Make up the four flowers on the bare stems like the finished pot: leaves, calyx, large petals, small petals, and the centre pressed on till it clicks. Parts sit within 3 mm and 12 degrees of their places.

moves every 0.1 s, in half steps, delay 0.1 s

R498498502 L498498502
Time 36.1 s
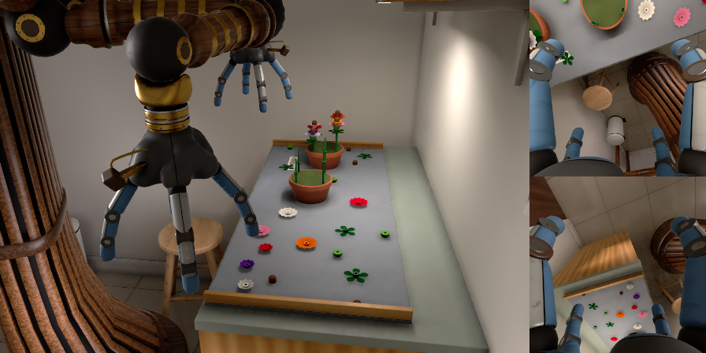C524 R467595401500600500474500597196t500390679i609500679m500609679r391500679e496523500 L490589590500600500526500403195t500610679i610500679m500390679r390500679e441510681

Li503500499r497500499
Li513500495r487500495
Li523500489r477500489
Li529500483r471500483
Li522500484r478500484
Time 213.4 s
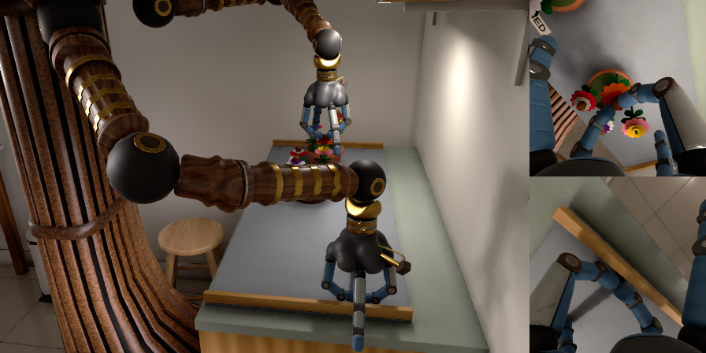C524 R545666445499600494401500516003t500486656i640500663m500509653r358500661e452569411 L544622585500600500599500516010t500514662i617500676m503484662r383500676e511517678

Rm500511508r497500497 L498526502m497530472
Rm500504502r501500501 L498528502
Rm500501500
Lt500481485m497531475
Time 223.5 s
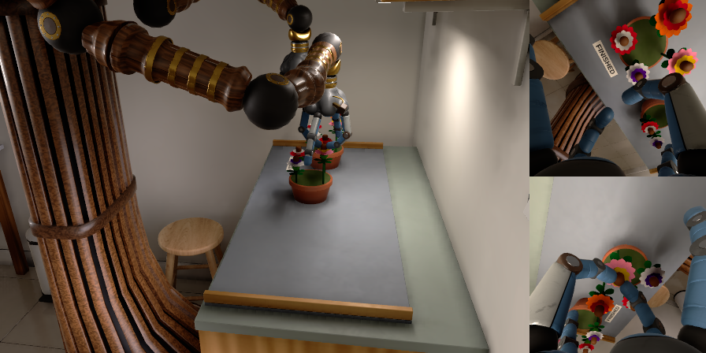C524 R541622566500600500411500546013t500484663i626500672m502516663r374500672e501561470 L528609639500600500599500516025t500522662i644500659m500478663r356500660e467503716

Ri506500496r494500496
Rt500502499i503500498r497500498
Rt500501500i499500501m500499500r501500501
Rt500499500i497500502m500501500r503500502
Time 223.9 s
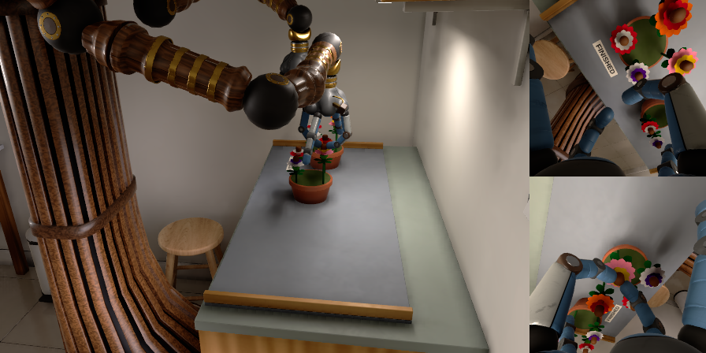C524 R541622566500600500411500546013t500484664i634500667m502517664r366500667e501561470 L528609639500600500599500516025t500522662i644500659m500478663r356500660e467503716

Ri497500502r503500502
Rt500498499m500502499
Rt500498499m500503499
R498496498t500494499i502500499m499506500r498500499
R498484498t500493499i508500494m499506500r492500494
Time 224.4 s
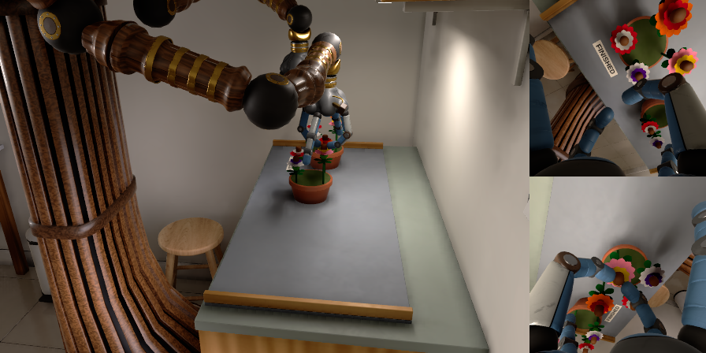C524 R541621566500600500411500546021t500480663i632500668m502520663r368500668e501561470 L528609639500600500599500516025t500522662i644500659m500478663r356500660e467503716

R495470495t500495500i511500492m498505500r490500492
R480460487i510500492m499502500r490500492
R459454477500502500500i507500495m499501500e503462468
R437454464r496500497e499454453
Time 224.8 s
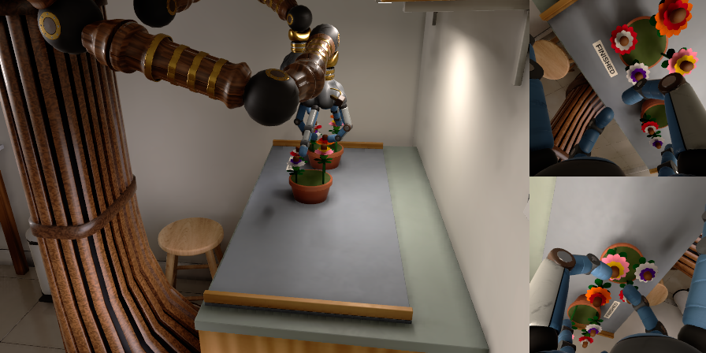C524 R538615564500600500412500547030t500475663i643500660m501525663r357500660e501559468 L528609639500600500599500516025t500522662i644500659m500478663r356500660e467503716

R420456455500502500500i502500498r498500498e493446440
R411462447r499500499e486454435
R412468441i501500499e478480438
R415480438499498504500e474476435
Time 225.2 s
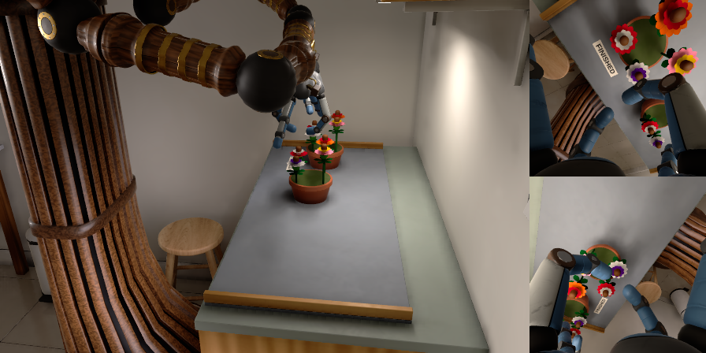C524 R521606554502600500412501548030t500475663i645500658m500525663r355500658e499548454 L528609639500600500599500516025t500522662i644500659m500478663r356500660e467503716

R417490436499496504500e472460433
R422500443
R432508457
R452512472
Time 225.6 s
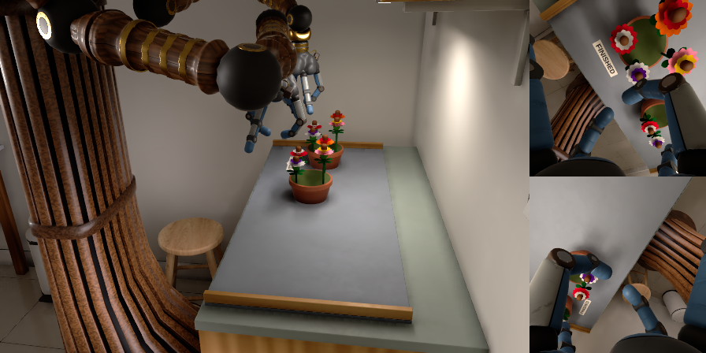C524 R504605542501600500411501546030t500475663i646500657m500525663r355500658e492542440 L528609639500600500599500516025t500522662i644500659m500478663r356500660e467503716

R472512485
R487508494
R494502497
hold
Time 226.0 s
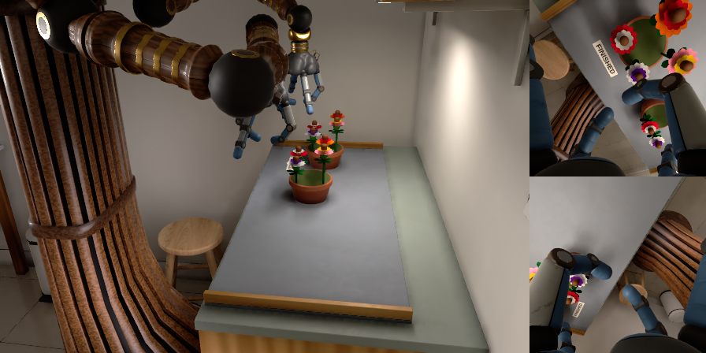C524 R499607539500600500411500546030t500475663i646500657m500525663r355500658e489544436 L528609639500600500599500516025t500522662i644500659m500478663r356500660e467503716

R496498497500502500500
hold
hold
R498500498
hold
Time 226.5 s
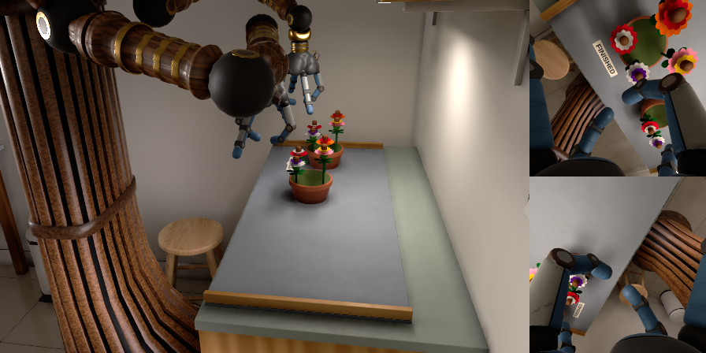C524 R498607539500600500412500547030t500475663i646500657m500525663r355500658e489544436 L528609639500600500599500516025t500522662i644500659m500478663r356500660e467503716

hold
hold
hold
hold
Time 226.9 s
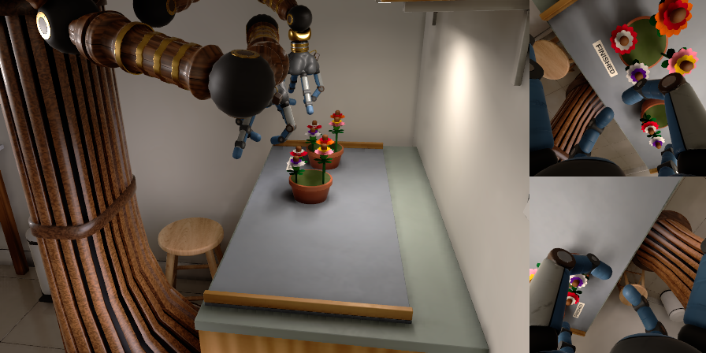C524 R499607539500600500412500547030t500475663i646500657m500525663r355500658e489544436 L528609639500600500599500516025t500522662i644500659m500478663r356500660e467503716

hold
hold
hold
hold
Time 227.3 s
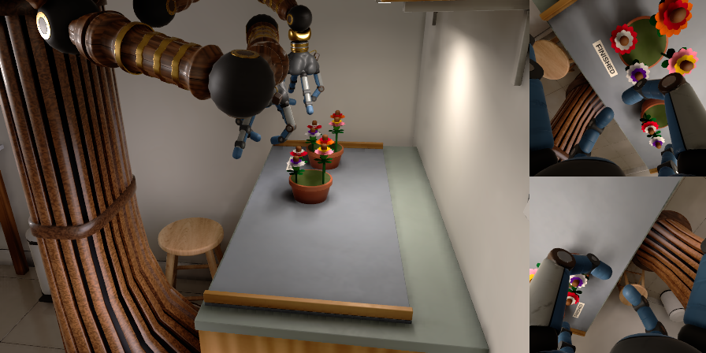C524 R499607539500600500412500547030t500475663i646500657m500525663r355500658e489544436 L528609639500600500599500516025t500522662i644500659m500478663r356500660e467503716

done
